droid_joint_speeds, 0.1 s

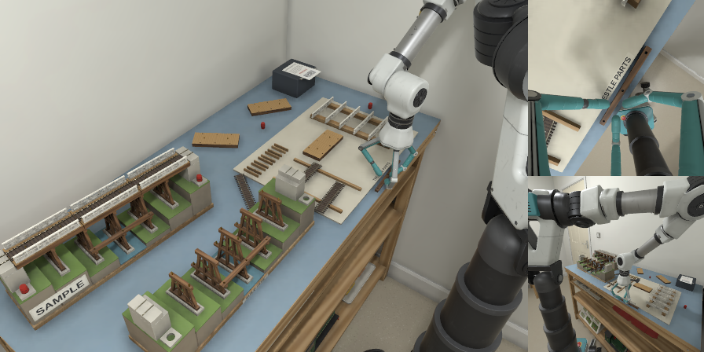R joints 70 112 -125 134 -129 48 75, 84 -400 -6, 1 0 -100, -76 65 0, 24, tips 0 -19 168, 16 9 168, -16 9 167. Torso joints 486. Base. Camera 500 480 817, -7 -75 -66, -100 9 0

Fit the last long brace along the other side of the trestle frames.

[0.04, -0.06, -0.05, 0.02, -0.06, 0.02, 0.10, 0.87, 0.000, 0.012, -0.011, -0.023, -0.011, -0.011, 0.013, -0.011, -0.011, 0.000, 0.000, 0.000, 0.00]
